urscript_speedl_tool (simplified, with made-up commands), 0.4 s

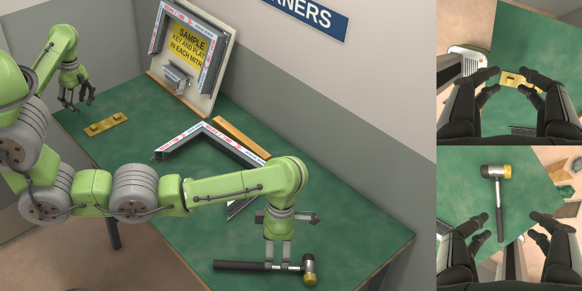R 133 979 696, 0 100 0, -4 0 -100, 69, tips 18 -43 147, 18 42 147, -18 42 146, -18 -43 147. L -466 1024 1315, -1 100 0, 61 0 80, 32, tips 19 24 147, 18 -24 146, -18 -24 147, -18 24 147. Base. Camera 1119, 0 68 73, 100 0 0

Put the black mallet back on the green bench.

halt
